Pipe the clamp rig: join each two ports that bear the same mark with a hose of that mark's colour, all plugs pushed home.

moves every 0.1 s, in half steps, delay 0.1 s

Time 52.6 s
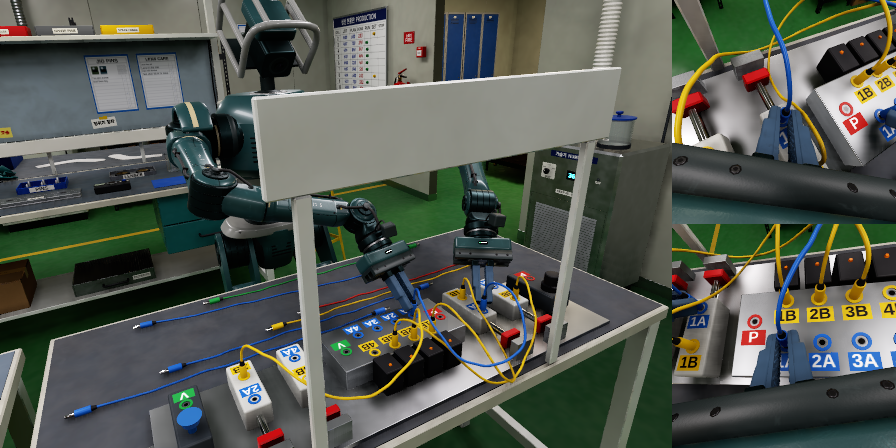C522 R532618428544568441420501441010e438560445 L568616429486568428402500519010e581557539

R498538500 L501532504
R498542500 L501534504
R498536500 L501538504
R498538500 L501540504
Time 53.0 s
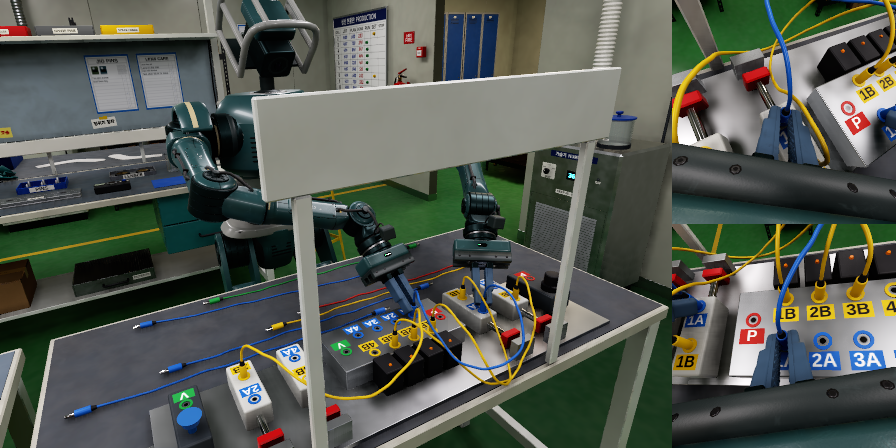C522 R532619428544567441420501441010e438561445 L568617429486567427402500519010e581558539

hold
hold
R498518500 L501524504
R498502500508500506513 L501510504510500499513
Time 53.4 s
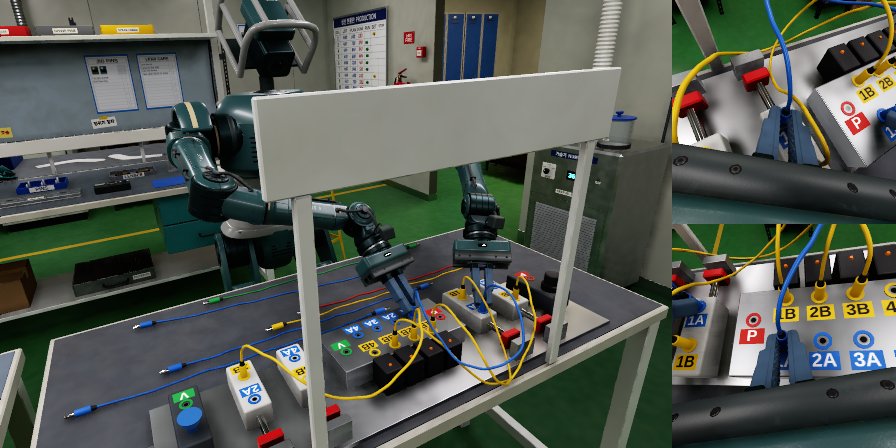C522 R532619428544567441420501441010e438561445 L568617429486567427402500519010e581558540

R498498500 L501506504
R500494500
hold
R499498502 L500498502
